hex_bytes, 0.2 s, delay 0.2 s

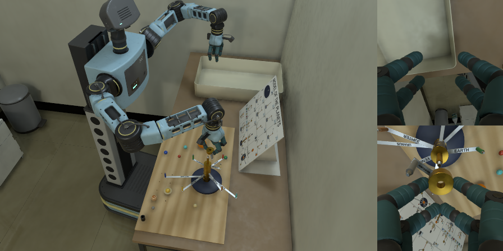R 99 959 824, 6 100 7, -77 0 64, 26, tips 19 -20 130, 19 22 131, -19 6 126, -19 -6 126. L 140 903 1416, 0 100 0, -34 0 -94, 43, tips 19 30 131, 19 -29 131, -19 -29 131, -19 29 131. Base. Camera 1175, 0 71 70, 100 0 0

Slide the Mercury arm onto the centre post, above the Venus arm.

8667F3803800800800E7B8008008008008008008008008008008008007FE7FC8018008008009D9800800800800800800800800800800800800800800800
